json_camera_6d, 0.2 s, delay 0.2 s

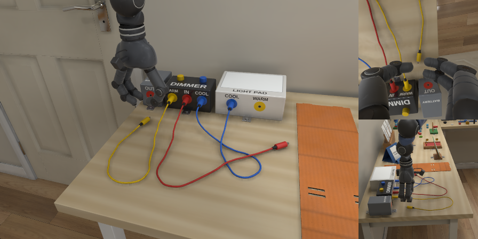R -97 -46 747, 6 84 54, -86 -23 46, 22, tips 0 -23 159, 15 22 160, -15 22 160. Camera 1191, -7 -83 -55
{"arm": {"position": [-0.097, -0.046, 0.747], "rotation": [-0.509, 0.496, -0.703, -0.858, -0.233, 0.457], "gripper": 0.022, "thumb": [0.000, -0.023, 0.159], "index": [0.015, 0.022, 0.160], "middle": [-0.015, 0.022, 0.160]}}

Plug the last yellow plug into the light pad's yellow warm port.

{"arm": {"position": [-0.102, -0.008, 0.761], "rotation": [-0.510, 0.496, -0.703, -0.858, -0.233, 0.458], "gripper": 0.022, "thumb": [0.000, -0.023, 0.159], "index": [0.015, 0.022, 0.160], "middle": [-0.015, 0.022, 0.160]}}
